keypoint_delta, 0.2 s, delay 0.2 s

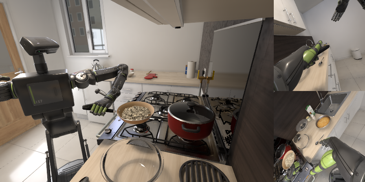R -486 142 442, 76 49 43, 21 44 -88, 96, tips 15 -12 123, 21 106 124, 4 106 125, -13 107 122, -28 104 102. L -244 377 611, -37 71 -60, 2 65 76, 0, tips 64 -98 78, 22 -47 72, 5 -43 67, -12 -41 63, -29 -46 69. Camera 515, -1 35 94, 100 3 0

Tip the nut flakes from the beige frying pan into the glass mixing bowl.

R500500500499500501499500501 L479486457498496495497495496t501502502i500500497m500499496r499498497l500500499
